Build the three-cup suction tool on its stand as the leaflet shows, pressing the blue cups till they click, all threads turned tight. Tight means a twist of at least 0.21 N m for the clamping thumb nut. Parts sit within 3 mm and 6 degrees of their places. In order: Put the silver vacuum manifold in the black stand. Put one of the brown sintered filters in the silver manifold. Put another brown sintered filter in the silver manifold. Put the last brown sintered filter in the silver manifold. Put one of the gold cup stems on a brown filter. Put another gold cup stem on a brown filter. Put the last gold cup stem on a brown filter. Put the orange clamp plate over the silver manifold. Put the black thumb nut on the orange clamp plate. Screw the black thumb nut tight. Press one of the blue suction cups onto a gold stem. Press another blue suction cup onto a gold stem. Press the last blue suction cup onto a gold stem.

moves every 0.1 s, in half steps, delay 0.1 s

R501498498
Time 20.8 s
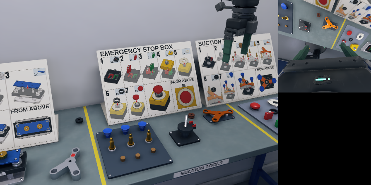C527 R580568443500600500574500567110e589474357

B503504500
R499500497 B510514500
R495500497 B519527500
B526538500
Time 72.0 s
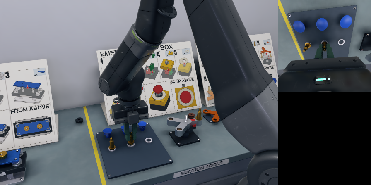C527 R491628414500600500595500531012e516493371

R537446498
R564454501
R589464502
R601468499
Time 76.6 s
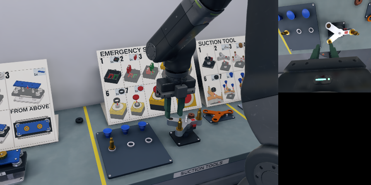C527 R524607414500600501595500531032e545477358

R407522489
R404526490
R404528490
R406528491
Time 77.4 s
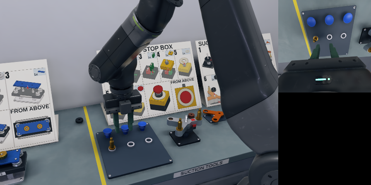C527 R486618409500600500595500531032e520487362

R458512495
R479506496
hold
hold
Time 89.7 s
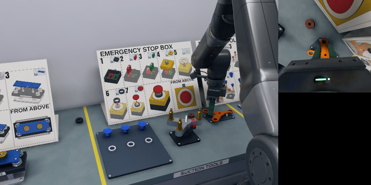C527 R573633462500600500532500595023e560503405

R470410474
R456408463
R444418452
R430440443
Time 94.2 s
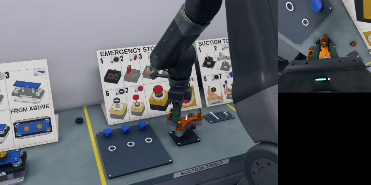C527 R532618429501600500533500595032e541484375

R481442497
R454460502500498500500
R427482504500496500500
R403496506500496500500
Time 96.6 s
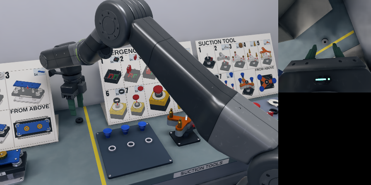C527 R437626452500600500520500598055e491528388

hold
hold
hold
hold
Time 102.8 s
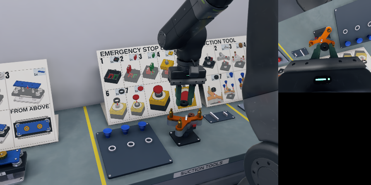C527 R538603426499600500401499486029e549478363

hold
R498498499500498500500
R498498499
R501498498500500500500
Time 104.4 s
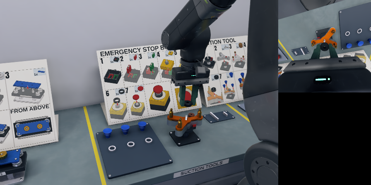C527 R540603426500600500402500481029e550478363

R500538500
R500544500
R498536499
R499526497
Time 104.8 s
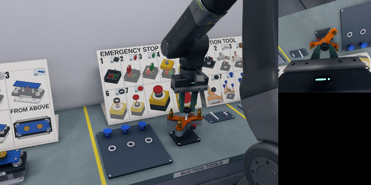C527 R540611426500600500402500481029e548480368

R501520498
R501518498
R498520499
R499512497
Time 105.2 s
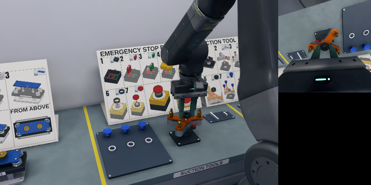C527 R540616426500600500402500481029e546482372

hold
hold
R498504499500550500500
R498504499500600500500
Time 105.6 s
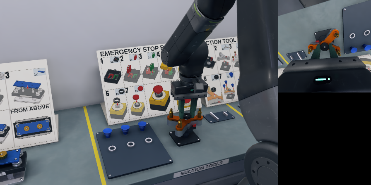C527 R540616426500600500401500486029e546482372

R498504499500618500500
R498504499500620500500
R498504499500620500500
R498504499500620500500
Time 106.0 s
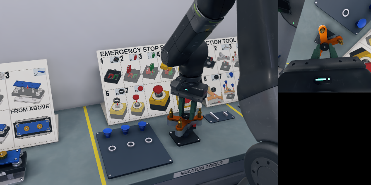C527 R540616426500600500425500566029e546482373

R498504499500620500500
R498504499500620500500
R498504499502620501500
R498504499502622501500
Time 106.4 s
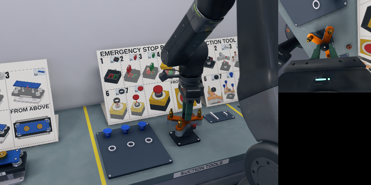C527 R540616426500600500504500600029e546482373

R498504499500622500500
R498504499500620500500
R498504499502620501500
R498504499502620501500
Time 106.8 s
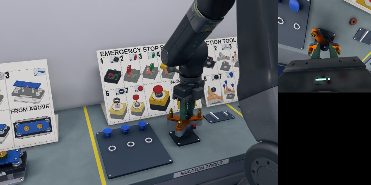C527 R540616426500600500574500568029e546482373

R498504499500620500500
R498504499500620500500
R498504499500620500500
R498504499500620500500
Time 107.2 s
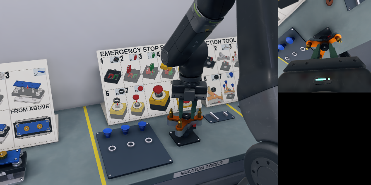C527 R540616426500600500597500475029e546482373

R498504499502622501500
R498504499502622501500
R498504499500620500500
R498504499500620500500
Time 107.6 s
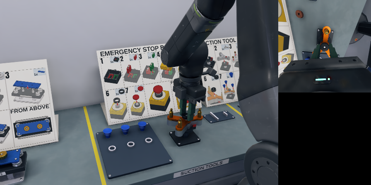C527 R540616426500600500541500409029e546482373

R498504499502620501500
R498504499502620501500
R498504499500620500500
R498504499500612500500
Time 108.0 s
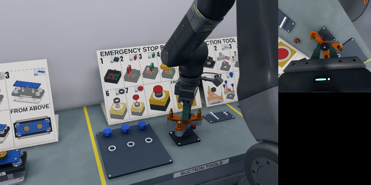C527 R540616426500600500455500411029e546482373

R498504499502572501500
hold
hold
R498504499500502500500
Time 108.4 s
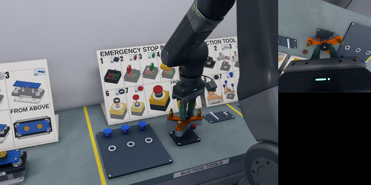C527 R540616426500600500422500438029e546482373

hold
hold
R498504499500500500510
R498504499500500500508
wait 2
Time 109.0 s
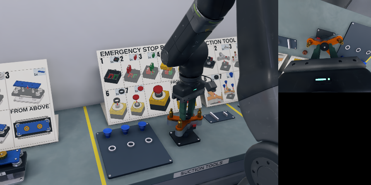C527 R540616426500600500421500438029e546482373

hold
hold
R501498498500492500500
R501498498500450500500
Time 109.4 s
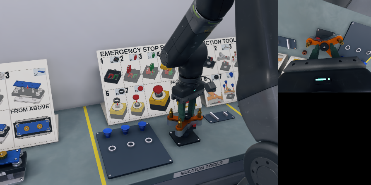C527 R539617426500600500422500438037e545483373

R501498498500406500500
R499498497500386500500
R499498497500382500500
R501500498500380500500
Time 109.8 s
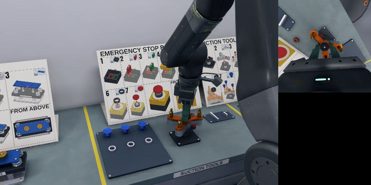C527 R539617426500600500479500402037e545483373

R501500498500380500500
R501498498500380500500
R501498498500382500500
R501498498500382500500
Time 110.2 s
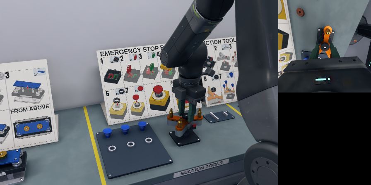C527 R539617426500600500563500423037e545482373

R501498498500380500500
R501498498500380500500
R501500498500382500500
R499500497500382500500
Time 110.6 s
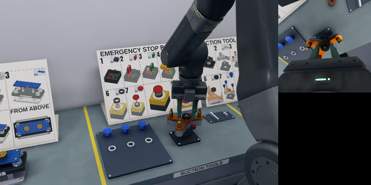C527 R540617426500600500599500490037e546482373

R499498497500382500500
R501498498500380500500
R501498498500380500500
R501498498501382498500
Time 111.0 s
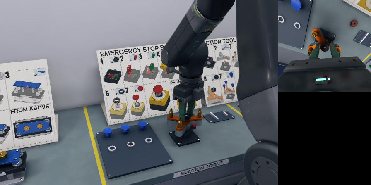C527 R540617426500600500562500578037e546482373

R501498498501382498500
R499500497500380500500
R501500498500380500500
R500498500500382500500
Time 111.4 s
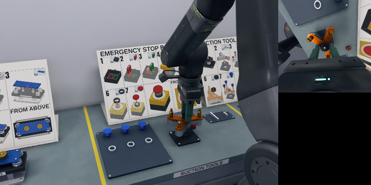C527 R539617426500600500478500598037e546482373

R501498498500382500500
R501498498500382500500
R501498498500380500500
R499498497500380500500
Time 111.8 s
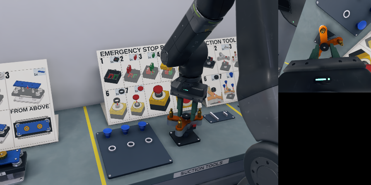C527 R540616426500600500410500545037e546482373

R499498497502390501463
R501498498502432501500
R501500498500474500500
hold
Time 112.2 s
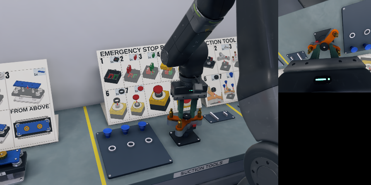C527 R540616426500600500402500482029e546482372

R498500499500508500500
R498500499500552500500
R498500499500596500500
R498500499500616500500
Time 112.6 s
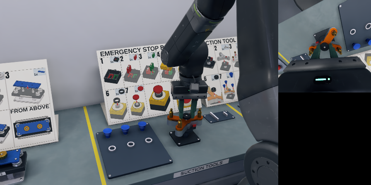C527 R540616426500600500400500506029e546482373

R498500499500620500500
R498500499500622500500
R498500499500622500500
R498500499500622500500
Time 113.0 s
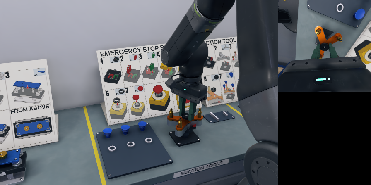C527 R540616426500600500441500581029e546482373

R498500499500622500500
R498500499500622500500
R498500499500620500500
R498500499500620500500
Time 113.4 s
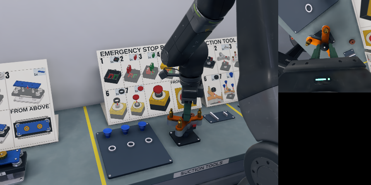C527 R540616426500600500526500596029e546482373

R498500499500622500500
R498500499500622500500
R498500499500622500500
R498500499500622500500
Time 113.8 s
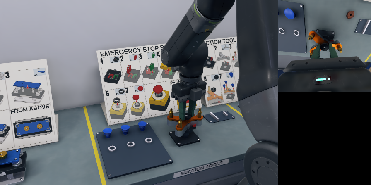C527 R540616426500600500591500540029e546482373

R498500499500622500500
R498500499500622500500
R498500499500620500500
R498500499500620500500
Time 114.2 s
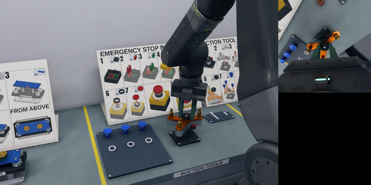C527 R540617426500600500589500454029e546482373

R498500499500620500500
R498500499500622500500
R498500499500622500500
R498500499500620500500
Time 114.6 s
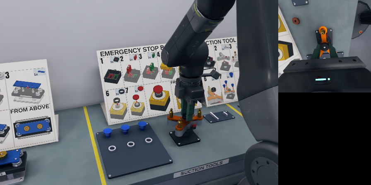C527 R540617426500600500530500405029e546482373

R498500499500620500500
R498500499500620500500
R498500499500612500500
R498500499500570500500
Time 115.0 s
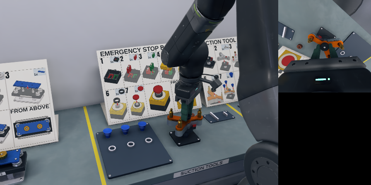C527 R540617426500600500436500423029e546482373

R498500499500526500500
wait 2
R498500499500500500510
R498500499500500500508
hold
